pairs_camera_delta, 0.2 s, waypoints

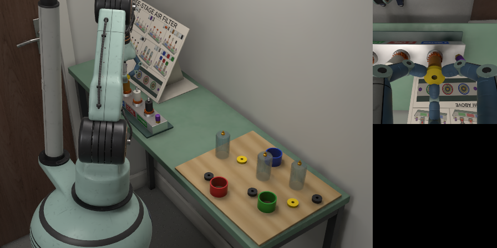R -221 -167 1983, 1 81 58, -8 -58 81, 27, tips 0 -23 132, 19 10 132, -18 9 132. Base. Camera 1991, -1 -81 -59

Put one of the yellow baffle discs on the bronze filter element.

position x=+0 y=+6 z=+5 grip=-15 thumb thumb_x=+0 thumb_y=+3 thumb_z=-1 index index_x=-7 index_y=-3 index_z=-3 middle middle_x=+6 middle_y=-3 middle_z=-4 | base forward=+0 left=+0 turn_left=+0.0
